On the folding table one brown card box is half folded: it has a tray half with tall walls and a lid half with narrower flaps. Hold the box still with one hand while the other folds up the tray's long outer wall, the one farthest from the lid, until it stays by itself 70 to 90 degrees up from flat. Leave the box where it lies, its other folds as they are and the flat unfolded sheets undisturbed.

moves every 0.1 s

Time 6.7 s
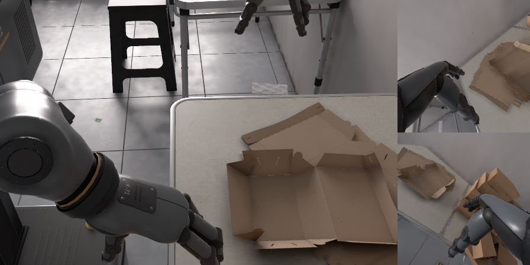C541 R486613326500600500600500503096t517487622i529606624m506607625r482607621e387614310 L533605446499600500400499497096t517513622i529394623m506393625r482393621e468590520

Rt504500500
Rt517510501
Rt518519503
Rt517532502
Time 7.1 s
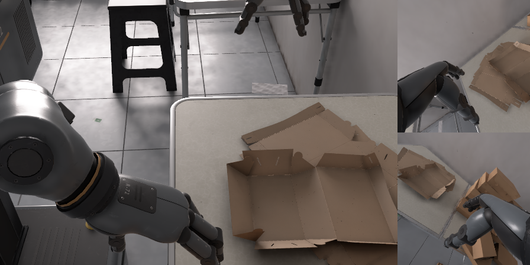C541 R486613326500600500600500503089t533500624i529606624m506607625r482607621e387614310 L533605446499600500400499497096t517513622i529394623m506393625r482393621e468590520

Rt515533498 L500500500
Rt513536492
Rt509535488
Rt505533484
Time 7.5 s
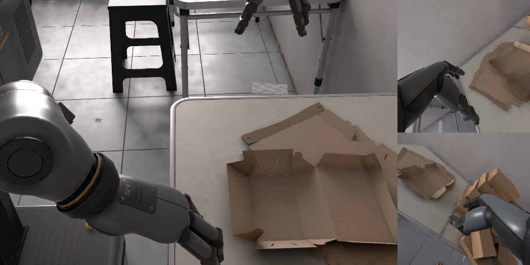C541 R486614326500600500600500503045t549545616i529606624m506607625r482607621e387614310 L533605446499600500400499497096t517513622i529394623m506393625r482393621e468590520

Rt501530480
Rt498526478
Rt496521480
Rt497515484
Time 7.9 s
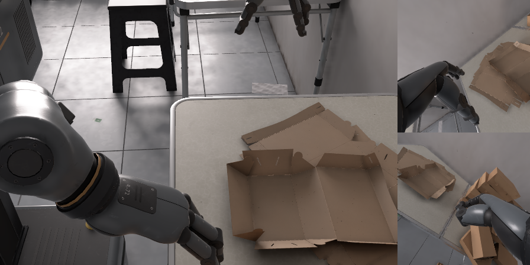C541 R486614326500600500600500503013t548577591i529606624m506607625r482607621e387614310 L533605446499600500400499497096t517513622i529394623m506393625r482393621e468590520

Rt499509490
Rt501504494
Rt502502496 Lt507496501i500497499m500499500
Rt503501497 Lt537474501i501488494m500491498r500496499
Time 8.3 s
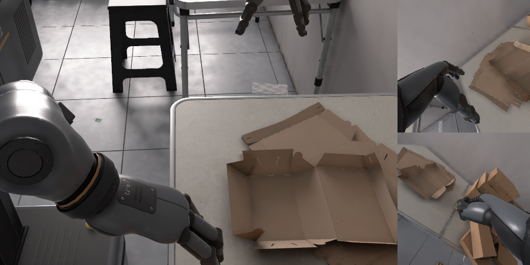C541 R486614326500600500600500503007t549583582i529606624m506607625r482607621e387614310 L533605446499600500400499497096t522510623i529392623m506392625r482393621e468590520

Rt503501497 Lt558444488i503473483m500475493r499487495
Rt503501498 Lt550419468i504469476m500462483r497473485
Rt503501497 Lt511412454i503476481m500470484r497470480
Rt503501497 Lt483436463m500481485
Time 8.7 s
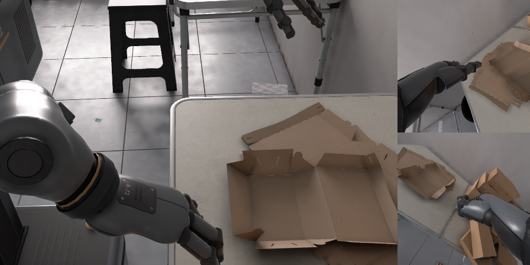C541 R486614326500600500600500503006t553584579i529606624m506607625r482607621e387614310 L533605446499600500400499497043t579418585i533362603m506354608r479363604e468590520

Rt502501497 Lm500491491r499490491
Rt502502497 Lt489490494i500499499r500496495
Rt502502497 Lt494496498i500499499
R503501506t502502497 L493503497500502500500
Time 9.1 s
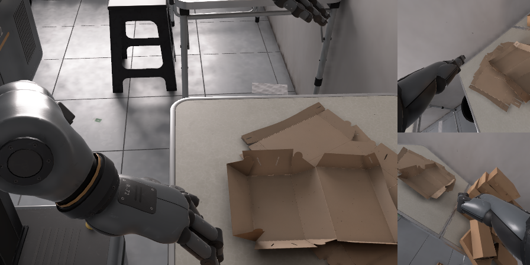C541 R486614326500600500600500502003t556586575i529606624m506607625r482607621e387614310 L532605446499600500400499497028t560398574i533359600m506347602r478357597e468590520

R509503514500499501500t502502497 L484507490500504500500r500499499
R515506523t501501496 L474513484500507500500i500499499
R520509530500498502500t501501496 L465520479500509500500
R521512534500498502500t501501496 L460524476500510500500
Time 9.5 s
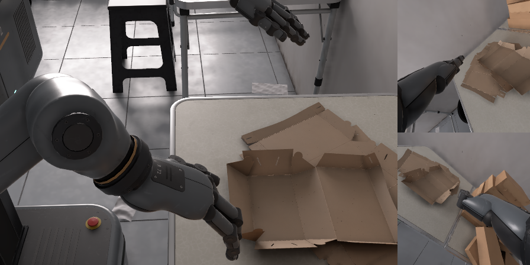C541 R494617337497600500600503505002t557588570i529606623m506607625r482607621e393608308 L519612438500600500400500509027t559397574i533359598m506347601r478356597e468594522

R521513534500498502500t501502497 L460526476500511500500i500499499
R521514535500498502500t501502498 L461528477500511500500
R522515535500498502500 L462530477500511500500e498515500
R520515532500498501500 L466528479500510501500i500499499e499512499
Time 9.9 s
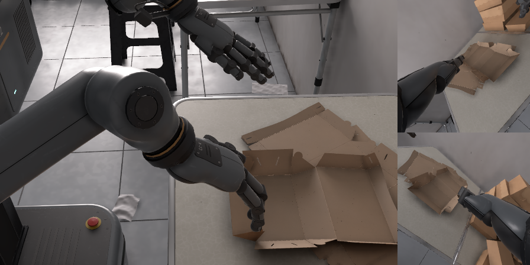C541 R503623352493600499599507508000t558590568i529606623m506607625r482607621e403594306 L502624428500600501403500525028t559397574i533358598m506347601r478356597e467601521

R516514526500498501500e518457504 L472524483500508501500
R513513522501498501500e514448509 L476521486500507500500
R512511517 L479519488499507500500
R510509513501500500500e511420534 L483517490499506501500
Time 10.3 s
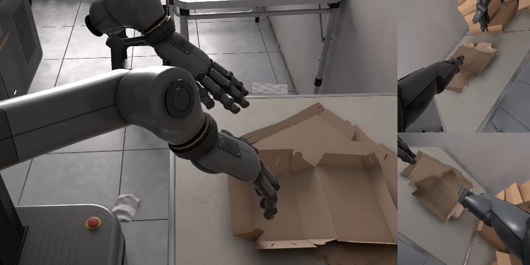C541 R509628361491600498599509510000t558590568i529606623m506607625r482607621e410568311 L492633422500600500407500536028t559397574i533357597m506347601r478356597e466606520

R509508513 L486515492500505500500
R509509514500500501500 L487514492500504500500
R509509513500499501500 L487514491500504500500
R511511515 L485518489500505500500
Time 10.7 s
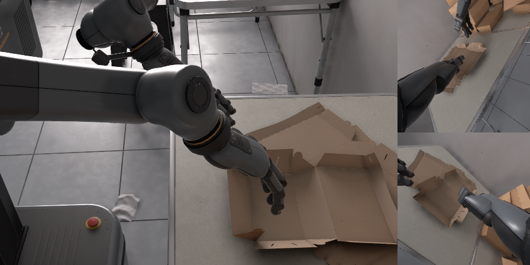C541 R513632366490599498599511511000t558590568i529606623m506607625r482607621e418548324 L486640418500600500409500542028t559397574i533357597m506347601r478356597e466609519

R516517521501498501500e529494519 L478528485500508500500
R520522525500498502500e536503517 L474536482500510500500
R520523524500498502500e534508515 L477537482500510500500
R518521520e529511512 L482533484499508500500
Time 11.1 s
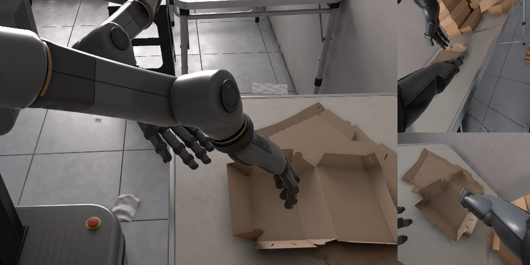C541 R521642377486599497598514514000t558590568i529606623m506607625r482607621e432548333 L476655411500600501416500554028t559397574i533357597m506347601r478356597e466616515

R513516514501499500500e521512506 L488526489499506500500
R509510509e512509502 L493518493500504500500
Re505505501 L497509497500502500500
hold
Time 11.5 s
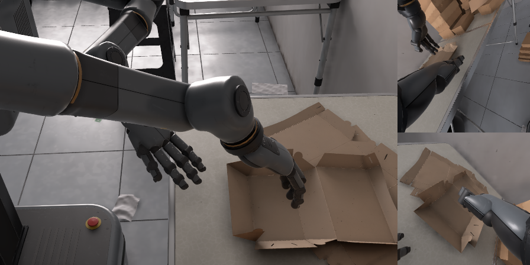C541 R524646380486599498598514514000t558590568i529606623m506607625r482607621e439552335 L473662408500600500419500558028t559397574i533357597m506347601r478356597e465619513

R500499500
R500500500500500500500
hold
hold
R500503500
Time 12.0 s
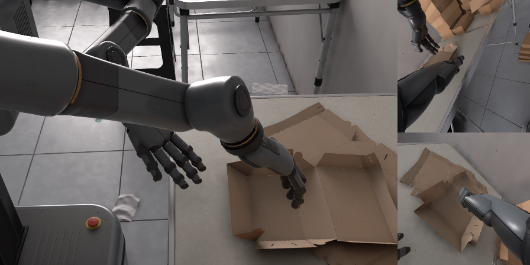C541 R524646380486599498598514514000t558590568i529606623m506607625r482607621e438552335 L473661408500600500419500558028t559397574i533357597m506347601r478356597e465619513

R501510500
R501519499
R501527499
R501528500
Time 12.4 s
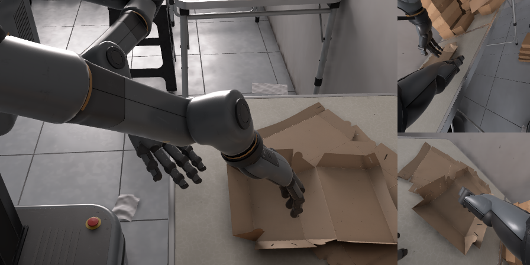C541 R525653379486599498598514514000t558590568i529606623m506607625r482607621e442553337 L473661408500600500419500558028t559397574i533357597m506347601r478356597e465619513

R500522501
R500514500
R500507500
R499505500
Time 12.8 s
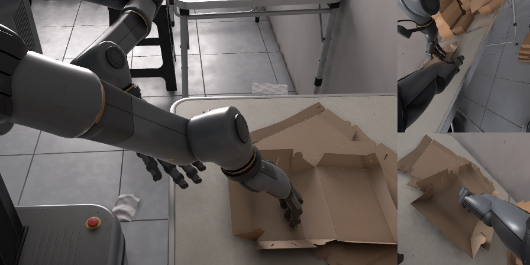C541 R525660380487599498598513514000t558590568i529606623m506606624r482607621e445557337 L473661408500600500419500558028t559397574i533357597m506347601r478356597e465619513

R499504500
R499503499
hold
hold
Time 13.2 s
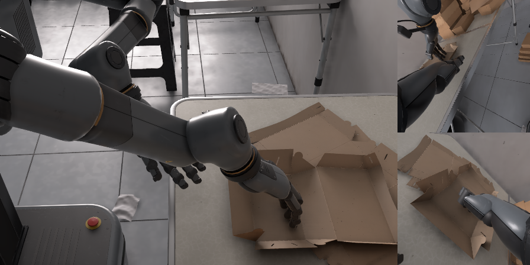C541 R525660380488599498598513514000t558590568i529606623m506606624r482607621e444557337 L473661408500600500419500558028t559397574i533357597m506347601r478356597e465619513

Re501504498 L508508500
L516515500500500501500
L520516500
L521512501
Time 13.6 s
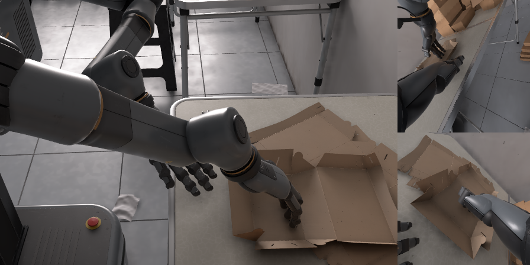C541 R525660380488599498598513514000t558590568i529606623m506606624r482607621e444558336 L480667408499600500419499558028t559397574i533357597m506347601r478356597e464620514

L521506501
L519502500
L515500500
R499503500 L511498500
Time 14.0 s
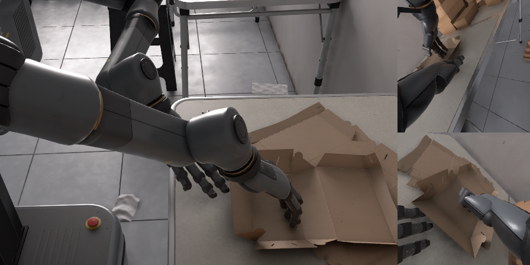C541 R525660380488599498598513514000t558590568i529606623m506606624r482607621e444558336 L487668408499600500419499558028t559397574i533357597m506347601r478356597e464620514

L508495500
L507493500
L508492500e503492501
L509493500e504490500
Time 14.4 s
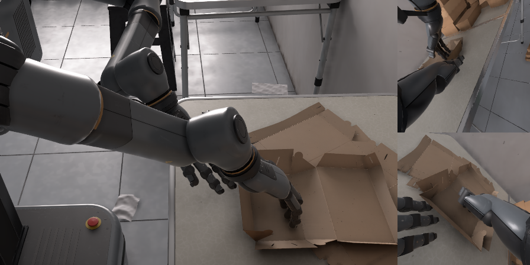C541 R525660380488599498598513514000t558590568i529606623m506606624r482607621e444558336 L490665408499600500419500558028t559397574i533357597m506347601r478356597e465617514

L510494500e503494500
L511495500
L509496500
L506498500
